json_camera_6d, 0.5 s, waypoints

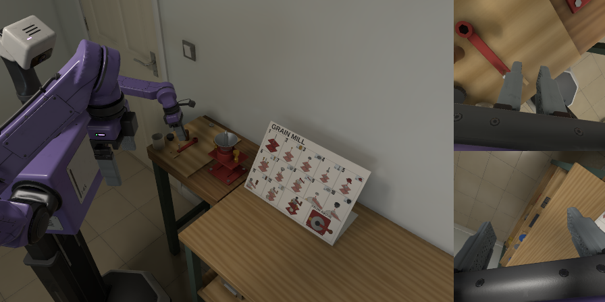R -214 21 715, 1 75 66, 7 -66 75, 94. L -195 -65 1547, 26 82 51, -2 53 -85, 22. Base. Camera 1085, -1 -75 -66
{"right": {"position": [-0.214, 0.021, 0.715], "rotation": [-0.998, -0.038, 0.055, 0.067, -0.655, 0.752], "gripper": 0.094}, "left": {"position": [-0.195, -0.065, 1.547], "rotation": [0.965, -0.208, -0.159, -0.025, 0.532, -0.847], "gripper": 0.022}, "base": [0.000, 0.000, 0.000]}

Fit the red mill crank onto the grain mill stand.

{"right": {"position": [-0.214, 0.021, 0.714], "rotation": [-0.998, -0.038, 0.055, 0.066, -0.656, 0.752], "gripper": 0.094}, "left": {"position": [-0.228, -0.065, 1.584], "rotation": [0.864, 0.015, -0.503, -0.418, 0.579, -0.701], "gripper": 0.025}, "base": [0.000, 0.000, 0.000]}
